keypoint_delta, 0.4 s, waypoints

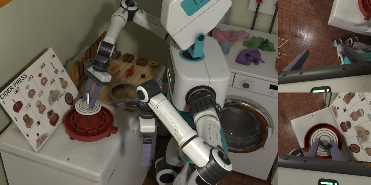R -174 1080 1292, -29 93 -23, -63 0 77, 41. L 64 984 935, 0 100 0, -5 0 100, 128. Base. Camera 1243, 3 62 79, 100 -5 0

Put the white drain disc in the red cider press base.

R501560500474500531524500470 L500500500 B500500500
